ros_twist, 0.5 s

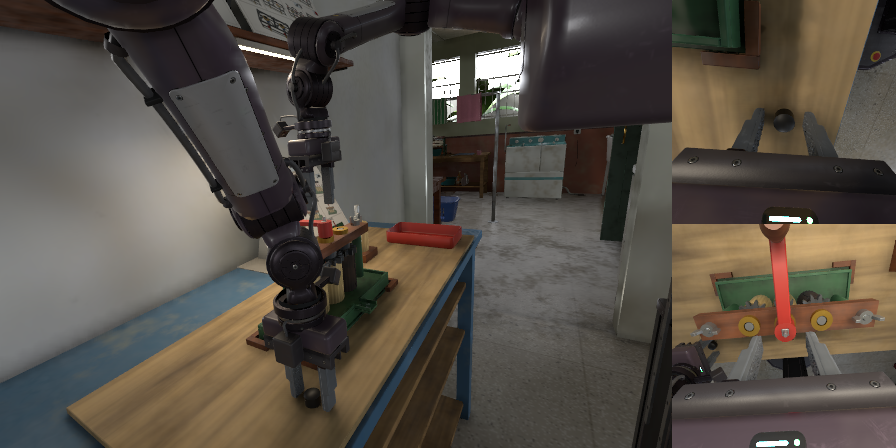R 476 12 253, 0 0 -100, -3 -100 0, 50. L 369 239 26, -1 0 -100, -100 3 1, 45. Base. Camera 119 543 376, 51 -82 -26, -86 -50 -8

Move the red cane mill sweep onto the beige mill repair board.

right_twist: {linear: {x: -0.006, y: -0.002, z: -0.053}, angular: {x: 0.02, y: 0.00, z: 0.02}}
right_gripper: {position: 0.050}
left_twist: {linear: {x: 0.004, y: 0.000, z: 0.088}, angular: {x: 0.00, y: 0.00, z: 0.00}}
left_gripper: {position: 0.045}
cmd_vel: {linear: {x: 0.000, y: 0.000}, angular: {z: 0.000}}
